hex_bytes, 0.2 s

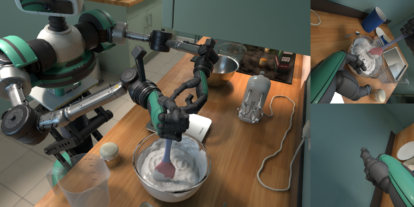R 96 318 362, 95 0 -31, -31 2 -95, 0, tips 54 100 78, 23 47 56, 5 44 53, -12 42 47, -29 41 58. L 75 448 593, -85 29 -44, -52 -39 76, 34, tips 15 -22 124, 23 -71 125, 6 -71 125, -10 -40 66, -21 -39 59. Base. Camera 632, 0 61 80, 100 0 0

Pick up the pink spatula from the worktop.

7D493582E8087DD81EFFF8008008008008008008008008008008008008017F77F1800800800800800800A60800800800800800800800800800800800800800800800800800800
